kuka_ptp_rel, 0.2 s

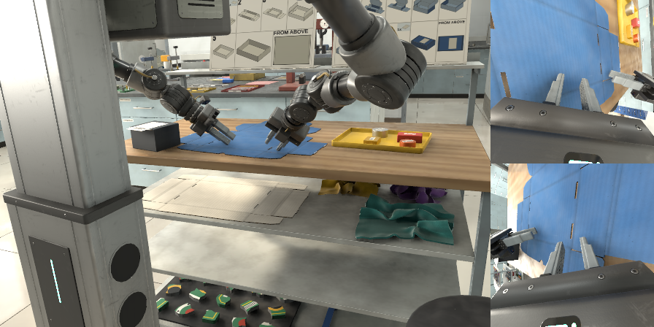R joints 37 29 -68 89 -26 -20 -84, 537 -42 29, 40 65 -65, 32 -76 -56, 29. L joints 52 39 -92 89 -13 -6 -74, 549 127 28, 39 -65 -65, -34 -76 56, 30. Torso joints 836. Base. Camera -507 -583 331, 81 50 -29, 51 -86 -5

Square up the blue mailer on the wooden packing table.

R: PTP_REL {A1 -1.64, A2 2.34, A3 -0.02, A4 3.42, A5 0.90, A6 -0.83, A7 -0.10}
R: GRIP(29.7)
L: PTP_REL {A1 -0.46, A2 -0.73, A3 0.01, A4 1.14, A5 0.23, A6 -1.94, A7 0.11}
L: GRIP(30.1)
